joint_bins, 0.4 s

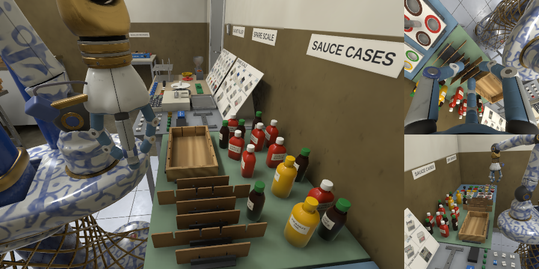R joints 2 -18 -53 118 -15 74 -138, 177 -275 267, 0 0 -100, 3 100 0, 34, tips 0 -25 147, 22 12 147, -22 12 147. Torso joints 528. Base. Camera 180 -561 465, 36 77 -53, 91 -42 0

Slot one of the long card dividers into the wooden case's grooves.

115 165 129 144 157 86 156 62 128 128 128 128 128 128 128 128 128 128 128 128 128
